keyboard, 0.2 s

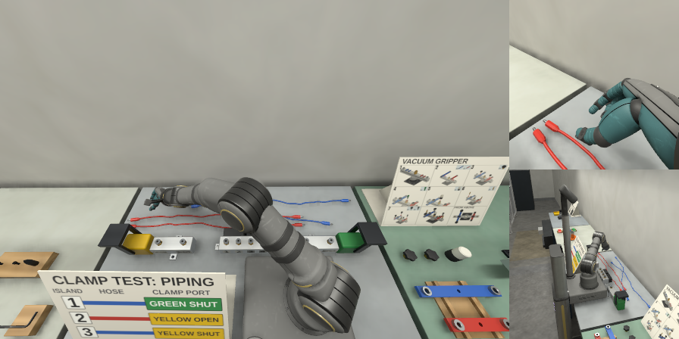R -412 602 346, -66 70 -28, -37 2 93, 16, tips 13 19 105, 13 59 105, 5 37 62. Base. Camera 701, 0 75 66, 100 0 0

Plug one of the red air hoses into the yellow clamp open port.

> a37 f21 s6 k1 q2 j3
